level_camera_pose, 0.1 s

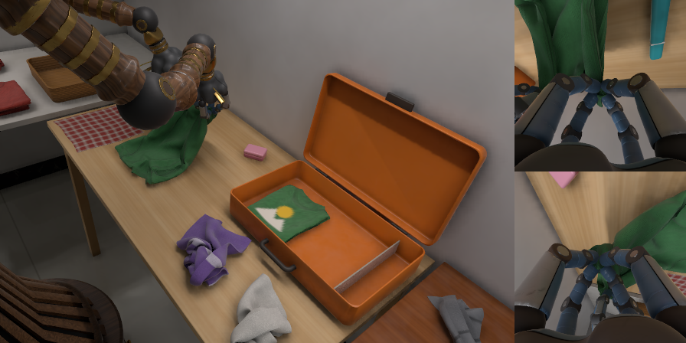R -107 674 1196, 5 91 42, -99 -2 15, 11, tips 0 -16 175, 12 0 173, -2 15 174, -13 -2 173. L -200 674 1290, 42 91 5, -86 38 34, 8, tips 0 15 176, 14 1 174, 3 -13 175, -12 1 174. Base. Camera 850, 5 61 79, 100 -8 0
R473668549505591542401498515011t500500500i500500500m500500500r500500500 L450669572542591505414538534008t500500500i500500500m500500500r500500500 B500500500

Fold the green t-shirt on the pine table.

R476670554506589545401501513000t500515491i481500487m502479487r520502486 L452670577544589509414539532000t500484490i478498486m498523485r521499486
